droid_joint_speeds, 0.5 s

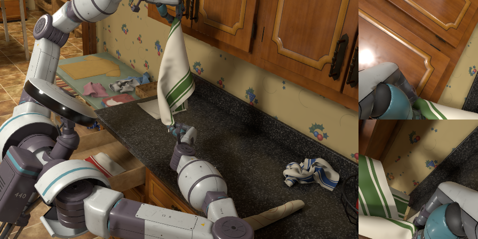R joints -53 121 88 134 15 -23 166, 640 33 1096, 0 99 -11, 100 -1 -5, 0, tips 22 48 154, 31 61 155, 8 64 155. L joints -2 140 93 93 86 -78 24, 692 118 1517, 54 16 -83, -78 48 -41, 0, tips 22 -49 154, 30 -64 155, 6 -59 153. Torso joints 301. Base. Camera -305 -1171 1957, 55 68 -47, 79 -60 6

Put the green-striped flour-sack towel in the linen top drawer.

[-0.01, 0.01, 0.00, 0.00, -0.01, 0.00, 0.00, 1.00, 0.000, 0.000, 0.000, 0.000, 0.000, 0.000, 0.000, 0.000, 0.000, 0.00, 0.00, 0.00, 0.00, 0.00, 0.00, 0.00, 1.00, 0.000, 0.000, 0.000, 0.000, 0.000, 0.000, 0.000, 0.000, 0.000, 0.000, 0.000, 0.000, 0.000]
